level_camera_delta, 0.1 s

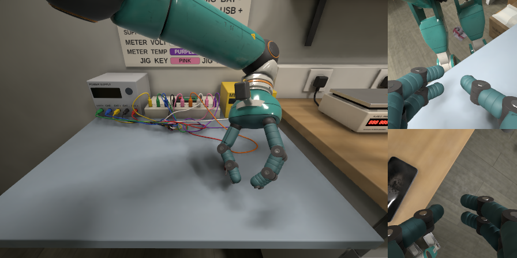R 522 32 52, 34 94 1, 56 -19 -81, 19, tips 0 -19 146, 12 18 147, -12 17 147. L 86 194 176, -20 66 -72, -79 32 52, 19, tips 0 18 146, 12 -18 146, -12 -17 147. Base. Head 24 31. Camera 269, 0 51 86, 100 0 0

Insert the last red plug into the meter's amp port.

R500501505499500500501t500500500i500500499m500500500 L500502504500500500501i500499500m500500500 B531515502 E499501
